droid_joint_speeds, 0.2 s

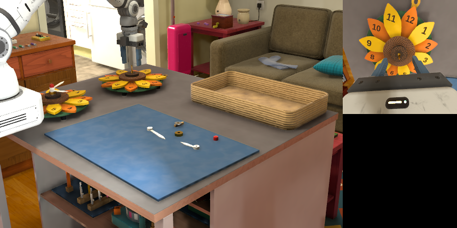R joints -8 52 75 -1 52 1, 712 91 112, 0 -1 -100, 13 -99 1, 69. Torso joints 546. Base. Camera -577 -1378 625, 67 65 -36, 69 -73 -2

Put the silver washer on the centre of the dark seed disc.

[0.13, -0.18, 0.22, 0.00, -0.04, -0.13, 0.37, 0.000, 0.000, 0.000, 0.00]
